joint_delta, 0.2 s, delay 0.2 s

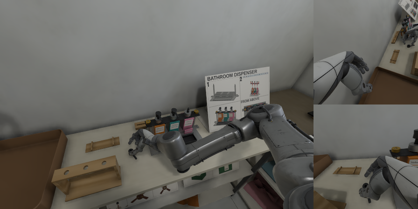R joints 53 53 -91 128 -7 -52 143, 519 -13 41, 7 70 -71, 100 -10 0, 23, tips 14 23 134, 17 78 135, 7 47 80, -11 43 71. L joints 107 105 -93 119 112 -56 -1, 546 415 328, 0 0 -100, -83 56 0, 40, tips 14 -23 134, 26 -79 135, 7 -79 135, -11 -43 71. Torso joints 693. Base. Head -16 39. Camera 137 -23 580, 75 -22 -63, -28 -96 0

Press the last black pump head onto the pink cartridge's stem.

R481491502482484509498501t500500500m500500500r500500499 L500500500500500500500501t500500500m500501500r500500499 B500500500
